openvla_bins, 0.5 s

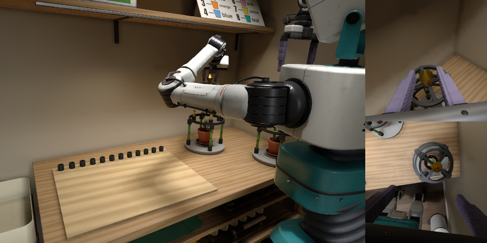R 463 -216 1002, -5 96 28, 96 -3 28, 128. L 131 -211 1180, 1 31 95, 100 6 -3, 44. Base. Camera 483, 5 -96 -28

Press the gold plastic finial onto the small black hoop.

128 128 128 128 128 128 255 128 118 115 128 128 128 88 128 128 128
